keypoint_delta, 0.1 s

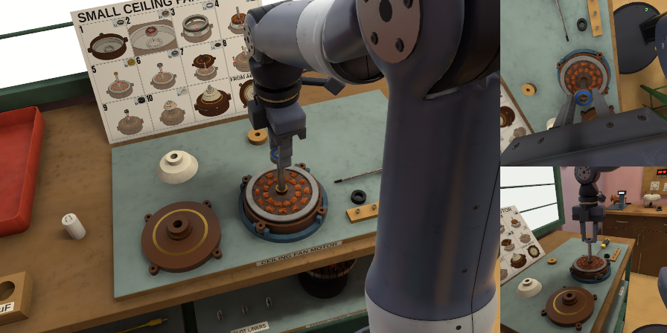R 10 508 499, 0 100 1, 29 1 -96, 34. Base. Camera 674, -6 73 68, 100 8 0

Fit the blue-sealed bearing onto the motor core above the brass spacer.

R501513500509500468490499532
